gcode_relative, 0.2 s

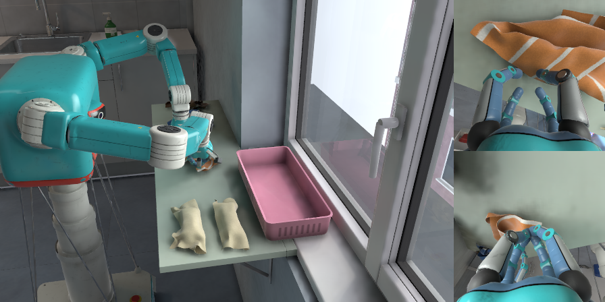R 458 -26 52, 0 42 -91, -98 16 8, 0, tips 0 -3 123, 7 0 124, 0 10 125, -7 0 119. L 410 128 41, -2 0 -100, 97 -25 -2, 35, tips 0 24 123, 24 0 123, 0 -24 123, -24 0 123. Base. Camera 335 -1285 768, 15 87 -47, 98 -18 -1

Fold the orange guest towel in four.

T1 G91 G1 X0.6 Y-0.8 Z0.5
T2 G91 G1 X-0.1 Y-0.7 Z-0.7 A0.0 B0.0 C-0.3 S34.6
